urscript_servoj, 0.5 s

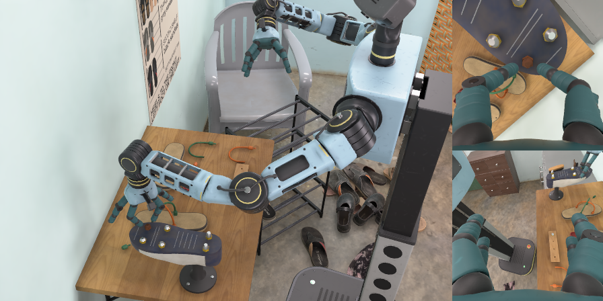R joints 48 51 -34 108 -55 88 -135, 389 -101 418, -30 80 -51, 95 24 -19, 112, tips 19 -66 131, 19 66 131, -19 66 131, -19 -66 131. L joints 53 41 -38 60 -127 96 53, 567 405 199, 0 0 -100, 65 76 0, 23, tips 18 20 131, 19 -20 131, -19 -88 118, -19 87 118. Torso joints 866. Base. Camera -13 1266 1341, 27 -70 -66, -93 -37 0
servoj([0.8380, 0.8880, -0.6016, 1.8908, -0.9674, 1.5319, -2.3581]) # right
rq_move(0) # right
set_thumb([0.019, -0.066, 0.131]) # right
set_index([0.019, 0.066, 0.131]) # right
set_middle([-0.019, 0.066, 0.131]) # right
set_ring([-0.019, -0.066, 0.131]) # right
servoj([0.9326, 0.7148, -0.6587, 1.0422, -2.2087, 1.6829, 0.9290]) # left
rq_move(202) # left
set_thumb([0.018, 0.020, 0.131]) # left
set_index([0.019, -0.020, 0.131]) # left
set_middle([-0.019, -0.088, 0.118]) # left
set_ring([-0.019, 0.087, 0.118]) # left
set_torso([0.866])
set_base([0.000, 0.000, 0.0000])

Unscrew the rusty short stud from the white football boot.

servoj([0.9189, 0.8475, -0.7928, 1.2039, -2.0481, 1.6431, -0.2506]) # left
rq_move(203) # left
set_index([0.019, -0.020, 0.130]) # left
set_middle([-0.019, -0.092, 0.116]) # left
set_ring([-0.019, 0.092, 0.116]) # left
set_base([0.000, 0.000, -0.0005])
